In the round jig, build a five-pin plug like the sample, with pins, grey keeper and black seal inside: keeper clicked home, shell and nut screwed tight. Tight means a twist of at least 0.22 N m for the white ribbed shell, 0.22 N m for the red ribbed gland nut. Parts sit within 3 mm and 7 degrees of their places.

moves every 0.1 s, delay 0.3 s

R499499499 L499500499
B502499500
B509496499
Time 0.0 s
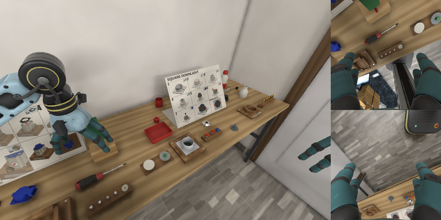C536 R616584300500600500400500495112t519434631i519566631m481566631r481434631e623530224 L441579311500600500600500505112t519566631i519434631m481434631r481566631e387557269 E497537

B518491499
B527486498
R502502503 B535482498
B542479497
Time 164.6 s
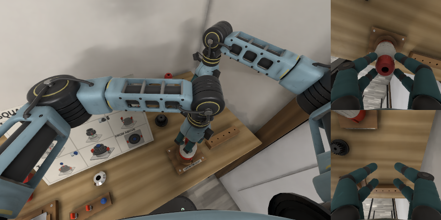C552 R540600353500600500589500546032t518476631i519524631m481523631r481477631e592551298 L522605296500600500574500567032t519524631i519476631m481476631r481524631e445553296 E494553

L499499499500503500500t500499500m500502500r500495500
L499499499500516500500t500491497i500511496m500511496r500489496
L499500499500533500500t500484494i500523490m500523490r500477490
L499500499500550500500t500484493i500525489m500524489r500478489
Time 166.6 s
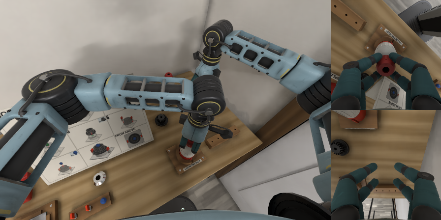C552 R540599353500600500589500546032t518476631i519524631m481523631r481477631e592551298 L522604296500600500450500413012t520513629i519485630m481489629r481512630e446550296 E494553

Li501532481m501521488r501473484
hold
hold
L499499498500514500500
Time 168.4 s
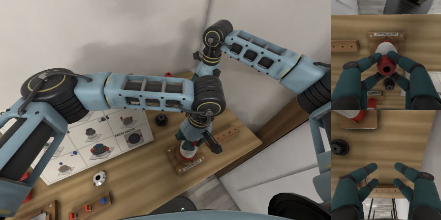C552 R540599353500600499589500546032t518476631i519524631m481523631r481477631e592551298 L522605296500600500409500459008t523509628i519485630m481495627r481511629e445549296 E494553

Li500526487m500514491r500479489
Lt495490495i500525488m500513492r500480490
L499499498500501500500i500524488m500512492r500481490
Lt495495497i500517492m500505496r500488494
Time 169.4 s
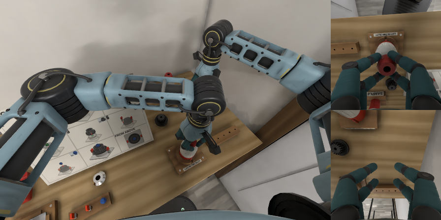C552 R540599353500600500589500546032t518476631i519524631m481523631r481477631e592551298 L522604296500600500409500459013t523512629i519483630m481492628r481513629e446549296 E494553

L499499499500437500500t500498500m500501500
L499499499500441500500m500504500
L499499499500449500500i500501500
L499499499500466500500r500499500
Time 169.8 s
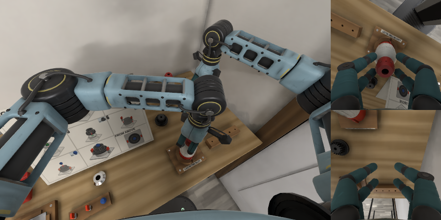C552 R540599353500600500589500546032t518476631i519524631m481523631r481477631e592551298 L522604296500600500447500415035t518527632i519475631m481472632r481526631e446549296 E494553

hold
hold
hold
hold
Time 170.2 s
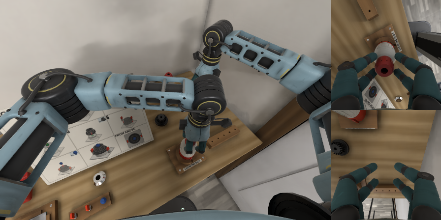C552 R540599353500600500589500546032t518476631i519524631m481523631r481477631e592551298 L522604296499600499505499400032t519524631i519476631m481476632r481524631e446550296 E494553

Lt500493500i500506500m500506500r500494500
Lt500489500i500511500r500489500
Lt500494500m500506500
L499500499501502500500t500494499i500505500m500501499r500495500
L499500499501510500500t500496499i500506498m500507498r500495498
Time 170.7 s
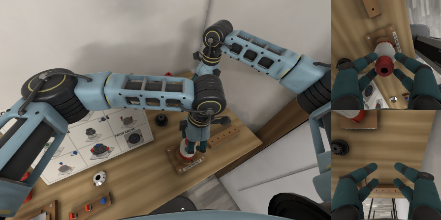C552 R540599353500600500589500546032t518476631i519524631m481523631r481477631e592551298 L522604296500600499510499401030t519523631i519477631m481477632r481523631e446549296 E494553

L499500499500521499500t500487495i500518492m500521492r500481492
L499500499500532499500t500481490i500530483m500532483r500470483
L499500499500539500500t499480489i500532481m500533481r500468481
L499499499500540500500t499483490i500529483m500529483r500471483
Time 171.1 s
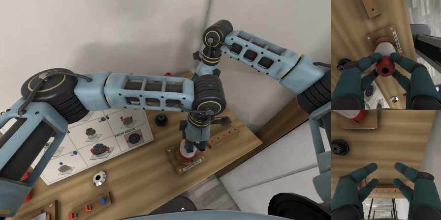C552 R540599353500600500589500546032t518476631i519524631m481523631r481477631e592551298 L522604296499600500507500400015t519514631i519484632m481481631r481517632e446549296 E494553

L499499498500536500500t498485492i500528484m500526485
L499499498500524500500t497487493i500527484r500471484
L498498498500513500500t496488494i500527485m500520488r500473485
Lt496492496i500524487m500518490r500475487
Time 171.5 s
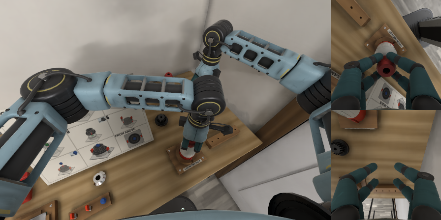C552 R540599353500600499589500546032t518476631i519524631m481523631r481477631e592551298 L522605296500600500468500405005t521508628i519487630m481489629r481515630e445549296 E494553

L499498498t496491496i500524488m500517491r500475488
Lt495493497i500522490m500515493r500477490
Lt495494498i500520492m500513494r500479491
L499499498500513499500t495496498i500517493m500510495r500482492
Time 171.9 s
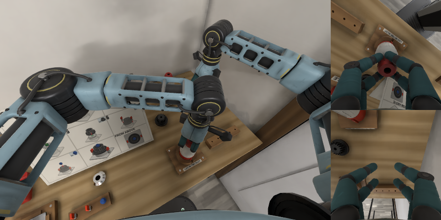C552 R540599353500600500589500546032t518476631i519524631m481523631r481477631e592551298 L522605296499600500450500414002t523505627i519487630m481492628r481514630e445549296 E494553

L499499498500533499500t495498499i500513495m500507497r500486494
L498499498500540500500t495500500i500510496m500504498r500489496e498503500
L498499498500530500500t495503501i500507497m500501499r500492497
Lt494505502i500505498m500497501r500494498
Lt494505502i500505499m500496502r500496499
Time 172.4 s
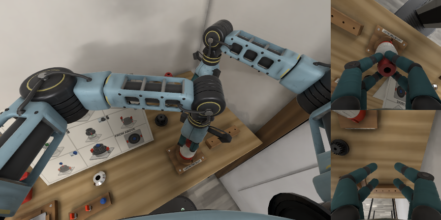C552 R540599353500600500589500546032t518476631i519524631m481523631r481477631e592551298 L522605296500600500439500420002t524505628i519487631m481492629r481514631e445549296 E494553

Li500505499m500494502r500497499
Lt494506502i500504499r500498499
Lt495506502i500504499m500493502
Lt495511502i500498499m500487502r500504500
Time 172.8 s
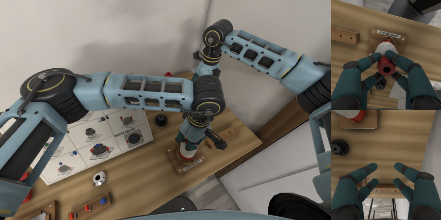C552 R540599353500600499589500546032t518476631i519524631m481523631r481477631e592551298 L521604296500600500422500437005t524505629i519484631m481494628r481514631e445549296 E494553

Lt495522503i500487500m500477503r500515501
Lt495528502i500480500m500470503r500522500
L500497499t497524500i500481499m500470502r500520500
L500488499t498515499i500487499
L499475498t499506499m500492499
L498460494i500498500m500498500
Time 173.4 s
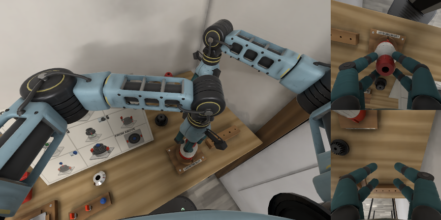C552 R540599353501600500589500546032t518476631i519524631m481523631r481477631e592551298 L522604296500600500421500438034t520524632i519474632m481478631r481525632e445549296 E494553

L496452489
L495453484
L495461482
L496475486
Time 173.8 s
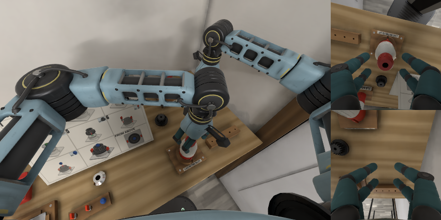C552 R540599353500600499589500546032t518476631i519524631m481523631r481477631e592551298 L521597296500600500421500439060t518538631i519462631m481461631r481537631e445546296 E494553

hold
hold
hold
hold
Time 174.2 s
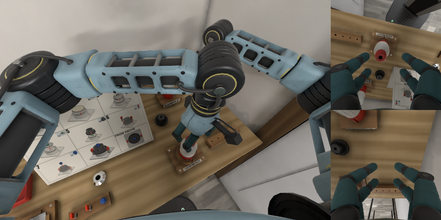C552 R540599353500600500589500546032t518476631i519524631m481523631r481477631e592551298 L520584291500600500421500439060t518538631i519462631m481462631r481538631e445540296 E494553

hold
hold
hold
hold
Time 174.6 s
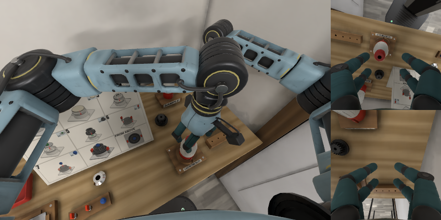C552 R540599353500600499589500546032t518476631i519524631m481523631r481477631e592551298 L520583290500600500421500439060t518538631i519462631m481462631r481538631e445540295 E494553

hold
hold
hold
hold
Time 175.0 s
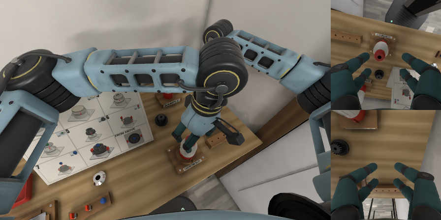C552 R540599353500600500589500546032t518476631i519524631m481523631r481477631e592551298 L520583290500600500421500439060t518538631i519462631m481462631r481538631e445540295 E494553

done
